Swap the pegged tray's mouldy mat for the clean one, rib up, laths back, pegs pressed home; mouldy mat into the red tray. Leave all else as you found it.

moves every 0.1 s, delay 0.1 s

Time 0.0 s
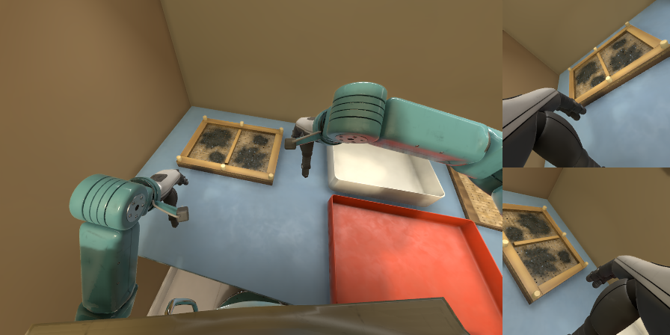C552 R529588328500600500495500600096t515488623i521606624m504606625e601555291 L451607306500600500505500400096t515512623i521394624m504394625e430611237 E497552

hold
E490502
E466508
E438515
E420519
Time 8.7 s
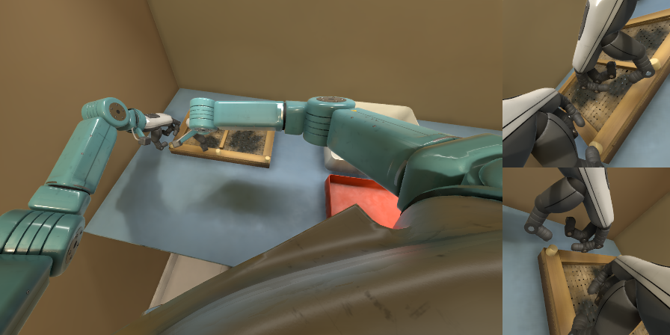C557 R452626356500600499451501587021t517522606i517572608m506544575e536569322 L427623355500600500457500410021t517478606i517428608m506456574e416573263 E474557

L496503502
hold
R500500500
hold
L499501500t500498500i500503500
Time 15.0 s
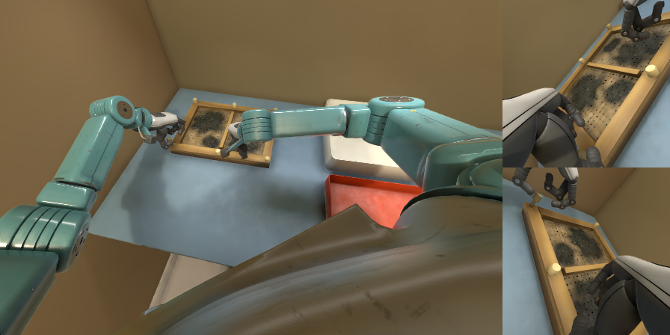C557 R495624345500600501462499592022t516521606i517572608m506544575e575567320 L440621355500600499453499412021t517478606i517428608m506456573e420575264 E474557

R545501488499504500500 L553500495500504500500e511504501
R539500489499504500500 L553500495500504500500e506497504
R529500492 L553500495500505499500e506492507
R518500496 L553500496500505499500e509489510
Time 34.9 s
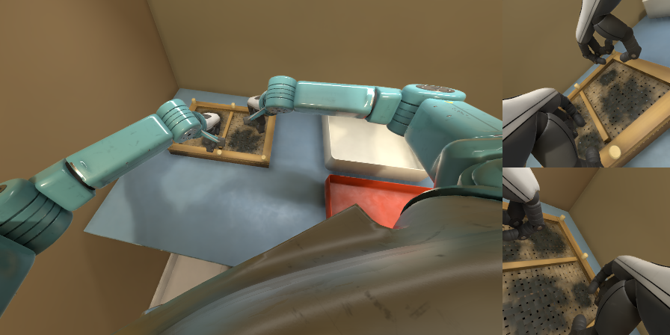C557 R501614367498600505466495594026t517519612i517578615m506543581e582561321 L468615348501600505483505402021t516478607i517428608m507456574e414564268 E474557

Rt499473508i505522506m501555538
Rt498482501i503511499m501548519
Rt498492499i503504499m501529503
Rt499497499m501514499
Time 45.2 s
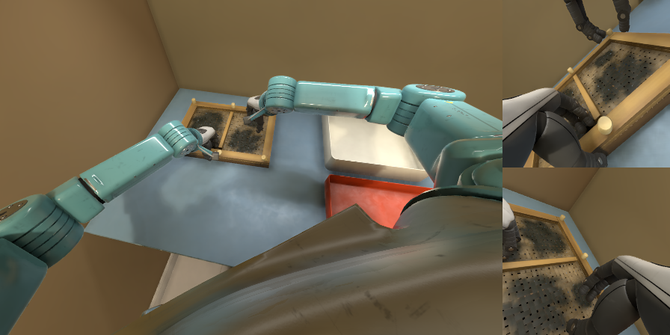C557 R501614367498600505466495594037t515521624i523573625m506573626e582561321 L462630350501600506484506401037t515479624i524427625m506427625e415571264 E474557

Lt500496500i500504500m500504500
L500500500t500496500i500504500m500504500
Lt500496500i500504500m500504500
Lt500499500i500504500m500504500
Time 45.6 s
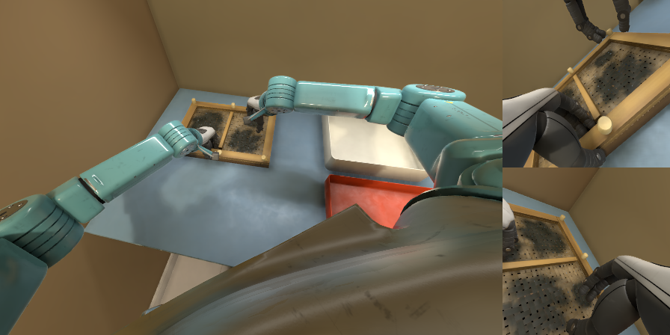C557 R501614367498600505466495594037t515521624i523573625m506573626e582561321 L462630350501600506484506402028t515475624i524432625m506432625e415570265 E474557

Lt500502500i500504500m500504500
Lt499500500i500499500m501500500
Lt500491498i500501499m500502499
Lt501483496i499505499m500504498
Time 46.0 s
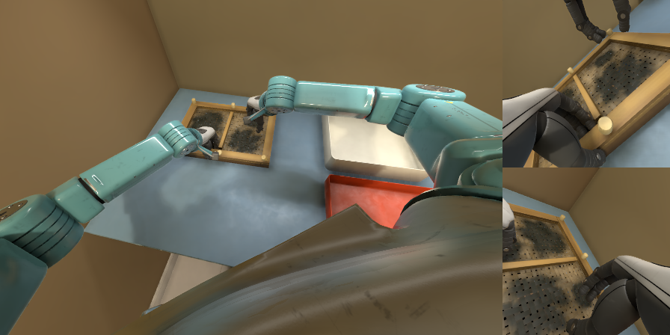C557 R501614367498600505466495594037t515521624i523573625m506573626e582561321 L462630350501600506484506402027t515475624i524433625m506433625e415570265 E474557

Lt502480495i499509498m499509497
hold
Li499510497m500510496
hold
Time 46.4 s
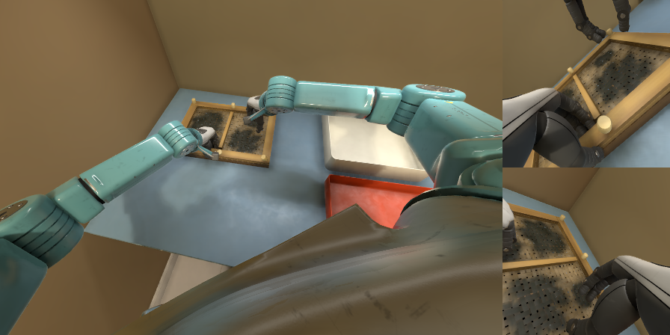C557 R501614367498600505466495594037t515521624i523573625m506573626e582561321 L462630349501600506484506402024t515472624i524434625m506434625e415570265 E474557

L499497500500500497500
L499493500499500495500
L499489500499500496500
L500486501500500498500
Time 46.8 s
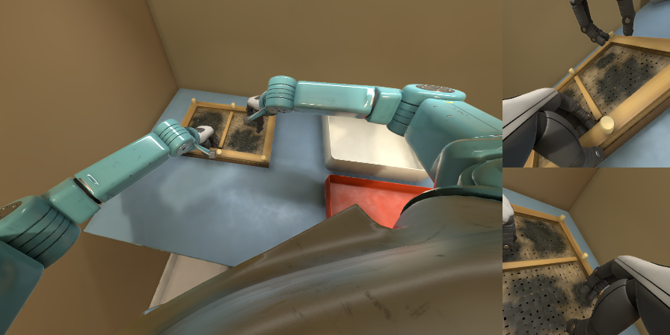C557 R501614367498600505466495594037t515521624i523573625m506573626e582561320 L462627349506600505484506401024t515473624i524434625m507434624e414570264 E474557

L500485500500500499500e494491502
L500484500
L500485500
L501488500
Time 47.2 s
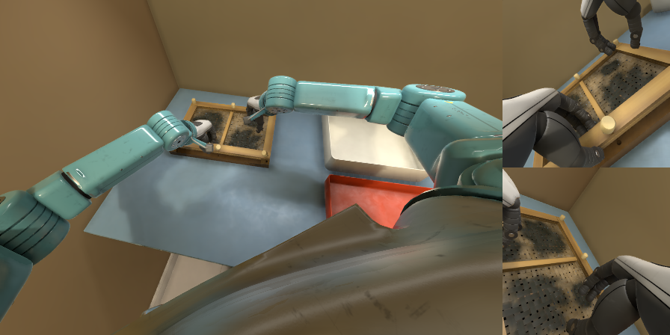C557 R501614367498600505466495594037t515521624i523573625m506573626e582561321 L462621350507600505484506401024t515473624i524434625m507434624e412567265 E474557

L500493500
hold
hold
hold
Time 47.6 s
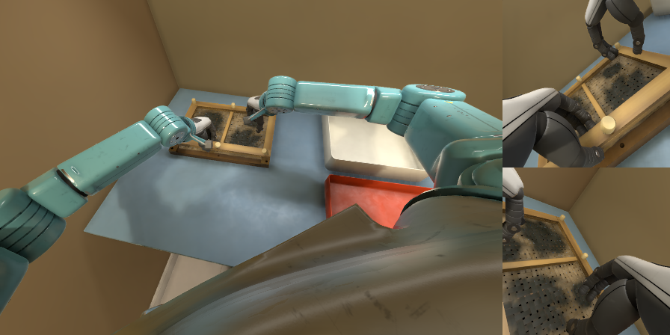C557 R501614367498600505466495594037t515521624i523573625m506573626e582561320 L462620349507600505484506401024t515473624i524434625m507434624e411566265 E474557

hold
hold
hold
hold
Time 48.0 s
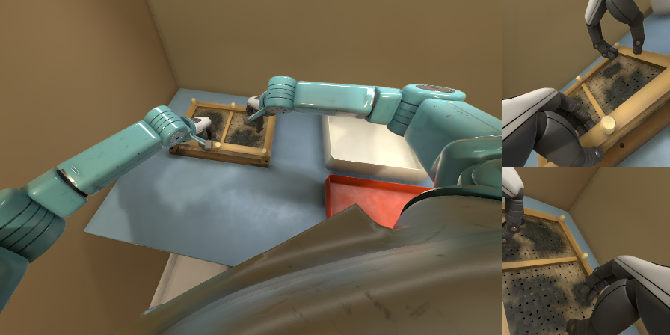C557 R501614367498600505466495594037t515521624i523573625m506573626e582561321 L462620349507600505484506401024t515473624i524434625m507434624e411566265 E474557

hold
hold
R501499500 L499498501
R504495502 L496494503500498500500
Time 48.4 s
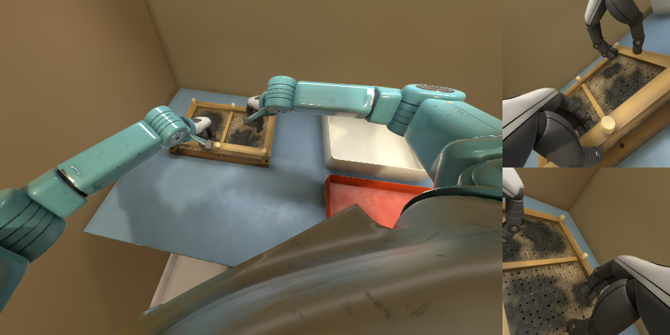C557 R502614367498600505466495594037t515521624i523573625m506573626e582561320 L462619350507600505484506401024t515473624i524434625m507434624e411566265 E474557

R509489504 L493489506500494500500
R516480508e514484499 L487480510500490500500
R523472511 L481472514500486500500
R528465513 L476466516500483500500
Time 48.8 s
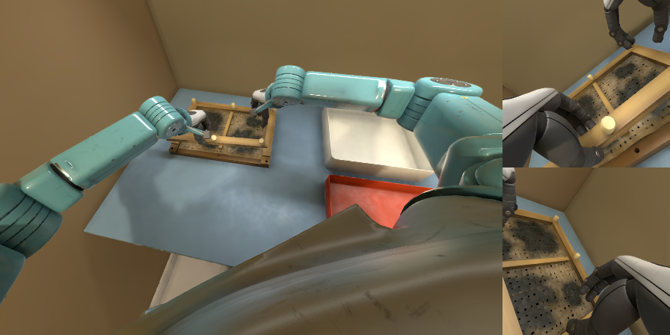C557 R508606370498600505466495594037t515521624i523573625m506573626e587556320 L457612354506600506498506400024t515473624i524434625m507434624e411562267 E474557

R529462514 L475463516500482500500
R523467511 L475462515500481500500
R511479505 L476462514500481500500e503477509
R491502496 L478462512500481500500e504476509
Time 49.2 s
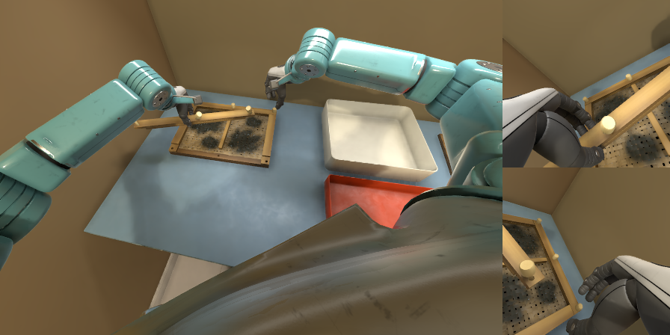C557 R517593374498600505466494594037t515521624i523573625m506573626e593549318 L445594361505600507528505404024t515473624i524434625m507434624e412554270 E474557

R473523488 L479462509500481500500t501481495m499508498e505477508
R466532484500499499500 L480463505500481500500e506478507
R469529485 L482462502500482501500e506477506
R478522489 L483462500500481501500e508477506
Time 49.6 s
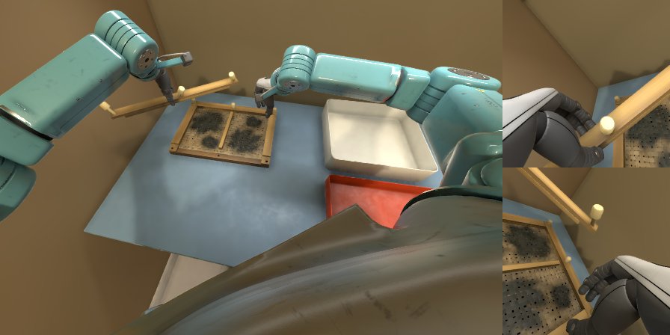C557 R505604368499600505465495594037t515521624i523573625m506573626e585556321 L438580363503600508551505414024t515473624i524434625m506434625e414544273 E474557

R487514493 L484462499500481500500e508477505
R494507497 L486463497500482500500e509477505
L487466496500483500500e509476504
L490474497500487500500e507478502
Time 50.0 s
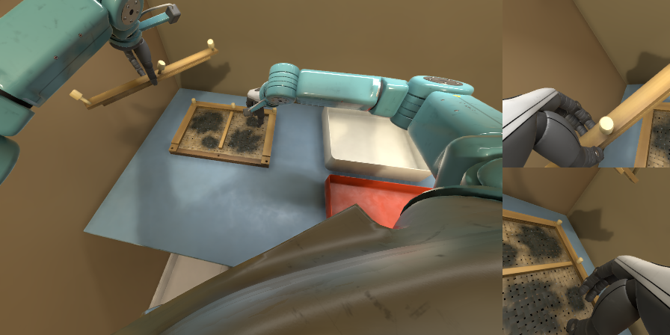C557 R502608367499600505465495594037t515521624i523573625m506573626e582558322 L431564362501600508572505431024t515473624i524434625m506434625e418534276 E474557

L493483498500492501500e504483500
L497492499500496501500e502492499
Le501496500
L500500500
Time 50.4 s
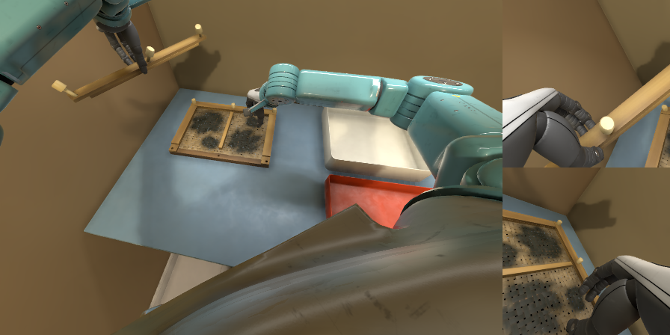C557 R502608367499600505465495594037t515521624i523573625m506573626e582558322 L429560361499600508577506437024t515473624i524434625m506434625e419529276 E474557

hold
hold
hold
hold
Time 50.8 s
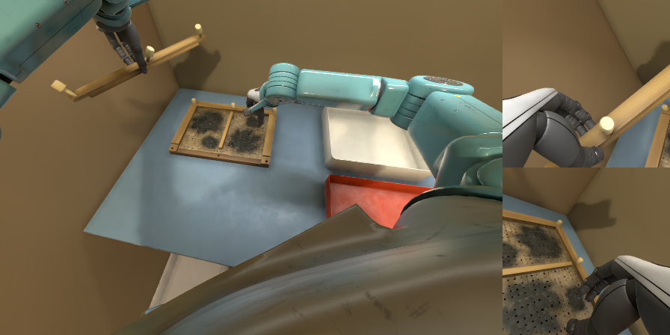C557 R502608367499600505465495594037t515521624i523573625m506573626e582558322 L429559361499600508577506437024t515473624i524434625m506434625e419529276 E474557

R500503500e499509498 L500503500e501511501
R499511500e498529495 L500511501e503528504
R499520500e496546493 L500520501e505543507
R500524500e496551492 L499524501e505548507
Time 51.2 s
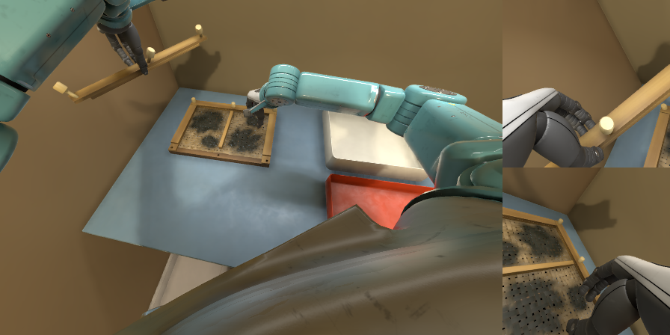C557 R502608366499600505465495594037t515521624i523573625m506573626e582565319 L430560360499600508577506437024t515473624i524434625m506434625e421536276 E474557

R500522500e495548492 L500522500e507545507
R501516500e494543492 L500516499e509538506
R500508499e493533491 Le511527505
R500502500e494518493 L500500499
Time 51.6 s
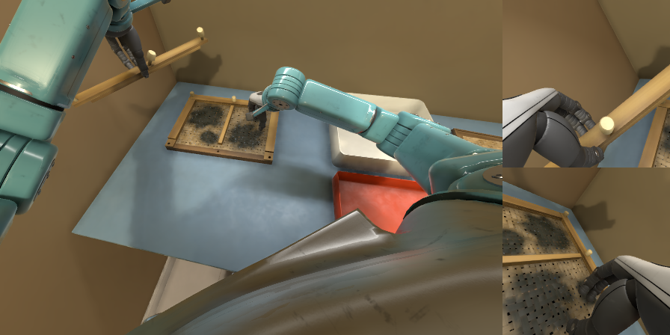C557 R503608363498600505465495594037t515521624i523573625m506573626e580575312 L431559358500600508577506437024t515473624i524434625m506434625e426544276 E474557

R500499500e497506497
Lt503481494m500509497
hold
hold
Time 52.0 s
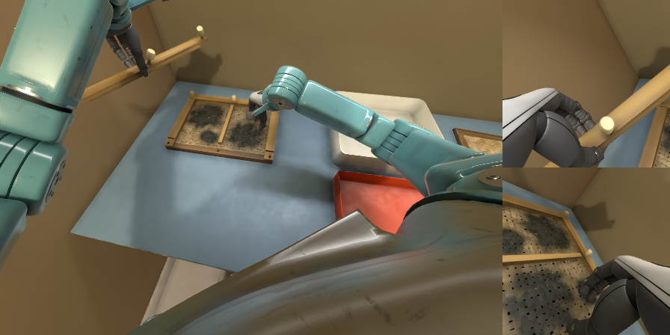C557 R503607363499600505465495594037t515521624i523573625m506573626e580577312 L431559357499600508577506437024t515473624i524434625m507434625e426545276 E474557

hold
hold
hold
hold
R501506499
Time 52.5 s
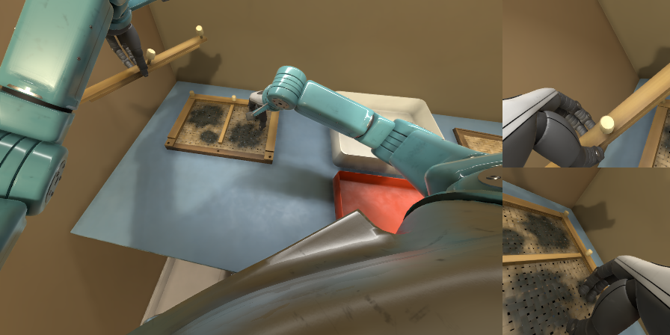C557 R503607363499600505465495594037t515521624i523573625m506573626e580577312 L431559357499600508577506437024t516473624i524434625m507434625e426545276 E474557

R501513499
R503522499500501501500
R506525498
R512518497
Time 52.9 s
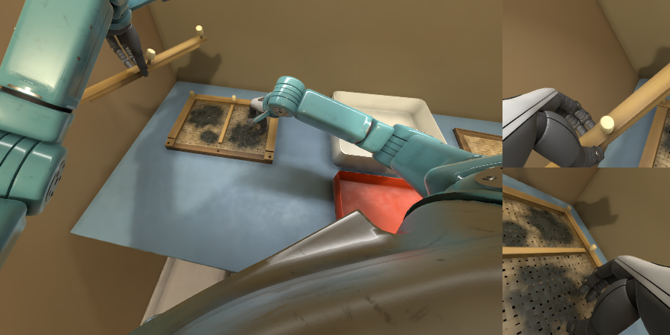C557 R505616362498600505466495594037t515521624i523573625m506573626e581579309 L431559357499600508577506437024t516473624i524434625m507434625e426545276 E474557

R517508497
R519503496
R519501496
R517500496
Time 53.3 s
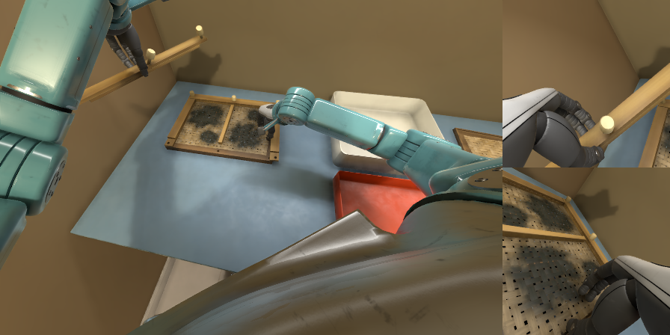C557 R513618361498600505466494594037t515521624i523573625m506573626e589578306 L431559357499600508577506437024t516473624i524434625m507434625e426545276 E474557

R512499497
R502498499500499500500
R490496501500497500500
R475492502500494499500
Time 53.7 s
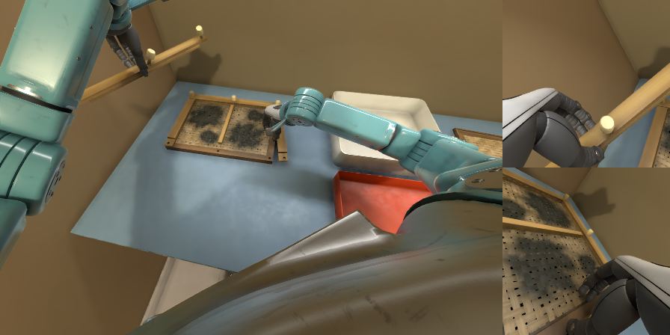C557 R512616360498600505463494593037t515521624i523573625m506573626e590577305 L431559357499600508577506437024t516473624i524434625m507434625e426545276 E474557

R463490503499492499500
R454491503499490500500 L500500500
R449494504500489500500
R446497504500489500500e456501516
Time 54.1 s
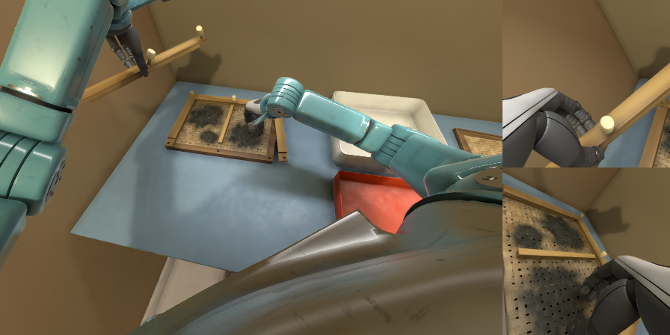C557 R492613362498600504450496586037t515521624i523573625m506573626e575579312 L431559357499600508577506437024t516473624i524434625m507434625e426545276 E474557

R446499504500489500500
R446499504500488500500
R446500504500488500500
R447502504500489501500
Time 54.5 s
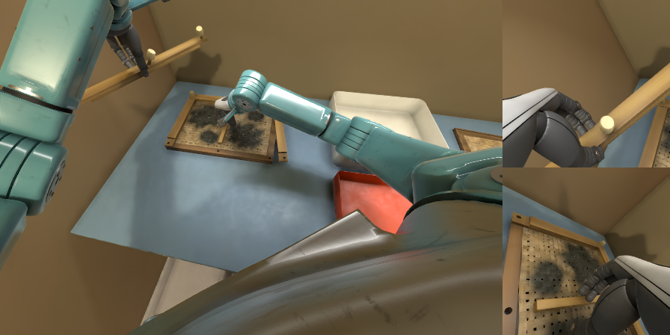C557 R471613364498600503437496578037t515521624i523573625m506573626e555578317 L431559358499600508577506437024t516473624i524434625m507434625e426545276 E474557

R448504503500489501500
R450509503500489500500
R454511504500490500500
R463510503500493500500
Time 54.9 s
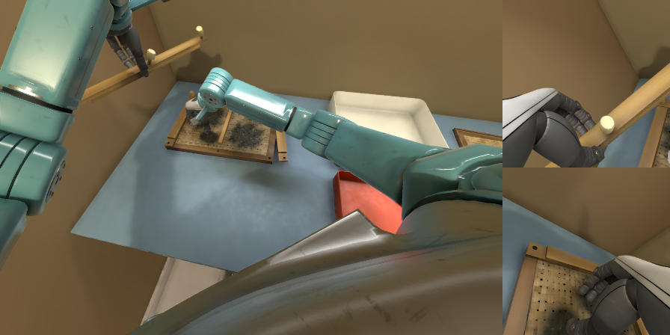C557 R448617365498600502425497566037t515521624i523573625m506573626e535574317 L431559357499600508577506437024t516473624i524434625m507434625e426545276 E474557

R472506502
R478503502501499501500
R480500503
R483500503 Lt501482495
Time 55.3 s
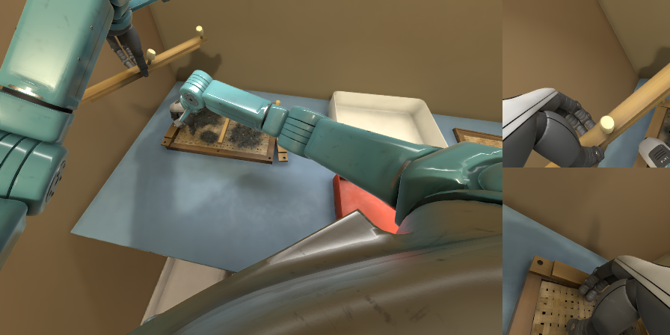C557 R439618366497600502423497564037t515521624i523573625m506573626e523570315 L431559358499600508577506437024t516473624i524434625m507434625e426545276 E474557

R487500502
R497498501500498500500
R508495502500496500500
R521490505500493501500
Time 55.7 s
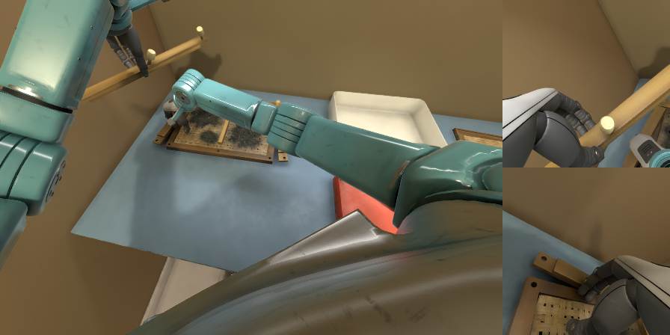C557 R438617367497600502421496562037t515521624i523573625m506573626e521568315 L431559358499600508577506437024t515473624i524434625m507434625e426545276 E474557

R531487506500489501500
R539488507500485501500
R544492507500483501500e543501512
R546495509500483501500
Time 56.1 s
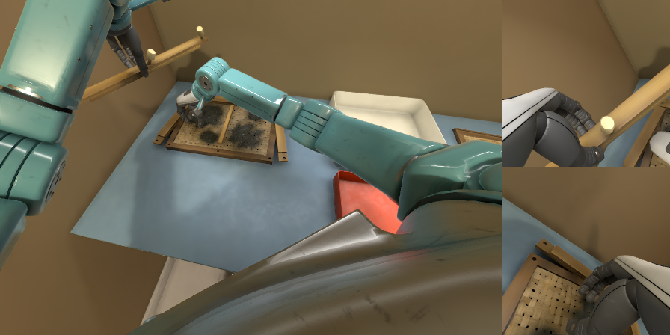C557 R455612370495600502409494542037t515521624i523573625m506573626e537570320 L431559358499600508577506437024t515473624i524434625m507434625e426545276 E474557

R546498508500483501500
R543500507500484501500
R537500507500486501500
R526500505500490500500
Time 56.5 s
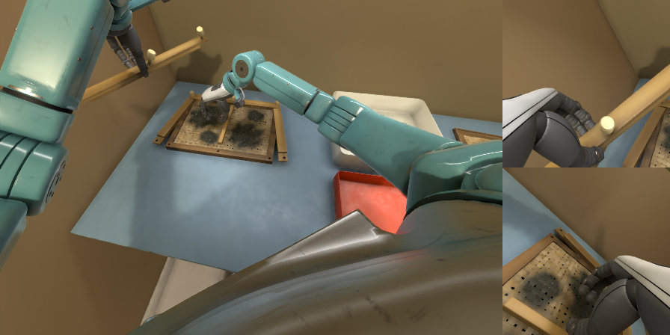C557 R471612373493600502403493523037t515521624i523573625m506573626e551570322 L431560358499600508577506437024t515473624i524434625m507434625e426545276 E474557

R516500503500493500500
R508499502
hold
R500500500
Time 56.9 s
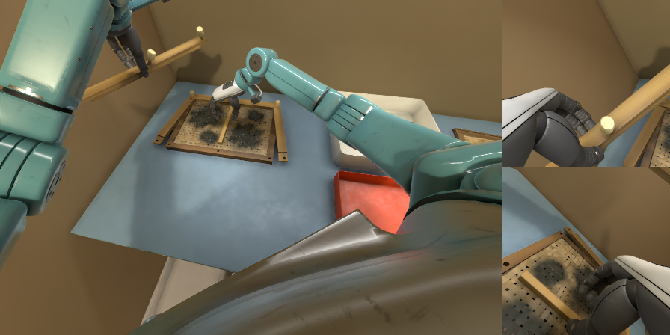C557 R475611374493600501402493517037t515521624i523573625m506573626e554570322 L431560358499600508577506437024t515473624i524434625m507434625e426545276 E474557

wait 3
R500503500t500504500i500496500m500494499
R500507500
R500512501i500496500m500494499
R500514501t500503500i500496500m500495500
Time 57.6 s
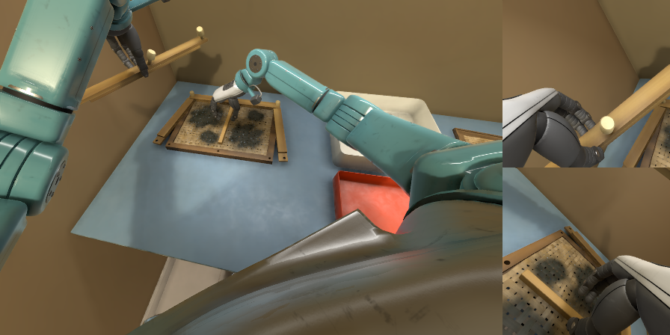C557 R475614374493600501402493517030t515524624i523570625m506568625e553571322 L431559358499600508577506437024t515473624i524434625m507434625e426545276 E474557

R500513500i501496500
R500509499t500503500i500496500m500496500
R501505500i500496500m500496500
Rt500503500i500496500m500496500
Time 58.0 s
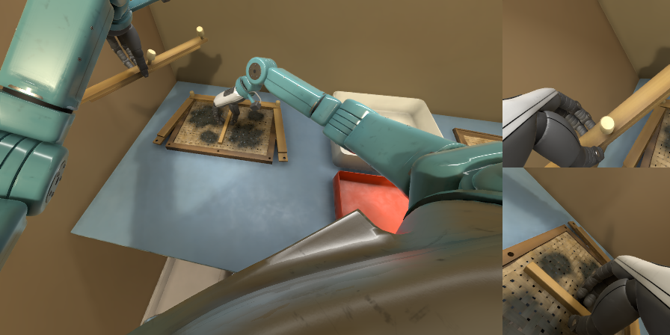C557 R475618374493600501402493517022t516527624i524565625m506563625e552572321 L431559358499600508577506437024t515473624i524434625m507434625e426545276 E474557

Rt499503500i500496500m500496500
Rt499503500i500495500m500495500
Rt500503500i500495500m500501500
Rt500504501i500495500
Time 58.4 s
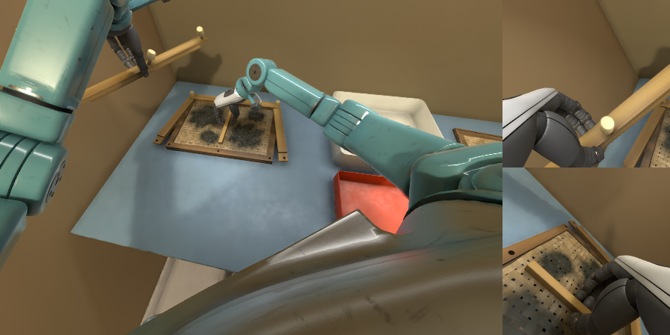C557 R475618374493600501402493517013t515530624i524559625m506559625e552572321 L431560358499600508577506437024t515473624i524434625m507434625e426545276 E474557

Ri500495500
Rt500505500i500500499
Rt500504499i499497499m500498500
Rt501509497i499495498m500496498
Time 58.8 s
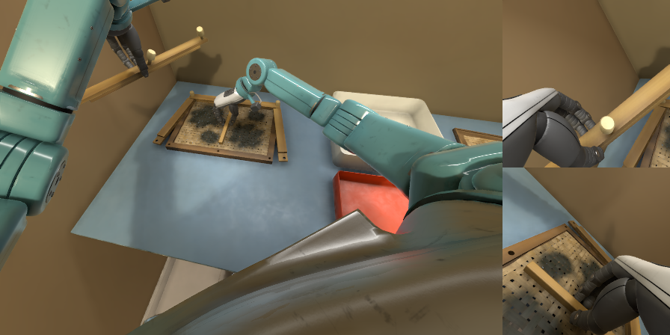C557 R475618374493600501402493517012t515532625i524558626m506561625e552572321 L431559358499600508577506437024t515473624i524434625m507434625e426545276 E474557

Rt501513495i498491497m500494497
Rt501514496i498491497m500494498
Rt501513496i498490497
hold
hold
